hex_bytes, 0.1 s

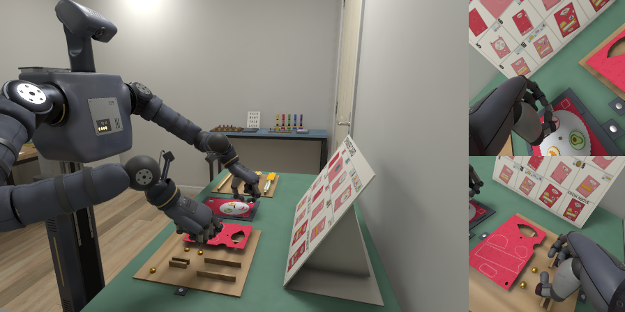R -94 353 603, -5 93 35, 99 9 -11, 17, tips 17 25 106, 17 70 107, 7 44 75, -10 40 66, -21 39 60. L 34 379 858, 0 100 0, -93 0 36, 3, tips 18 -33 107, 18 -58 108, 6 -45 63, -11 -43 56, -22 -42 51. Camera 412, 0 24 97, 100 2 0

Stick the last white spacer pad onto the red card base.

800800800800800800D1D80080080080080080080080080080080080080080080083E7E78397FD7EE7B5FFD800800800800800800800800800800800800800800800
